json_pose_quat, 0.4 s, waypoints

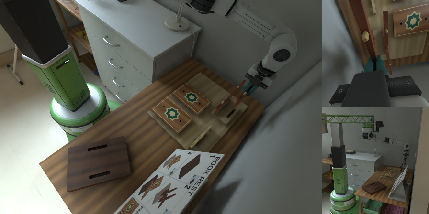R 901 241 232, 1 0 -100, -95 30 -1, 12. Base. Camera 728 -381 776, -19 52 -83, 88 47 9
{"arm": {"position": [0.901, 0.241, 0.232], "rotation": [0.004, -0.590, 0.808, -0.001], "gripper": 0.012}, "base": [0.000, 0.000, 0.000]}

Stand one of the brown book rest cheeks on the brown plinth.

{"arm": {"position": [0.839, 0.180, 0.272], "rotation": [-0.001, -0.563, 0.826, -0.001], "gripper": 0.000}}
